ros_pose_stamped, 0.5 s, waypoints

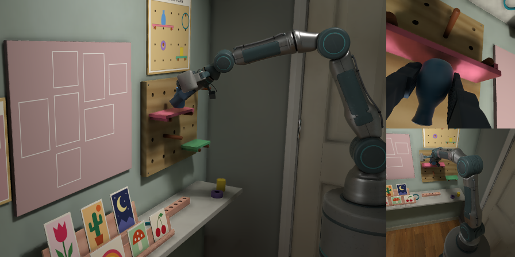R 663 338 439, 69 31 -65, -41 91 0, 47. Base. Camera -457 1544 665, 64 -75 -19, -76 -65 2
pose: {position: {x: 0.6633, y: 0.3379, z: 0.4392}, orientation: {x: -0.191, y: 0.889, z: 0.088, w: 0.407}}
gripper: {position: 0.0470}
base: {forward: 0.0000, left: 0.0000, turn_left: 0.000}

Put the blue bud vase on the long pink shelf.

pose: {position: {x: 0.6784, y: 0.3406, z: 0.4386}, orientation: {x: -0.191, y: 0.887, z: 0.088, w: 0.412}}
gripper: {position: 0.0372}
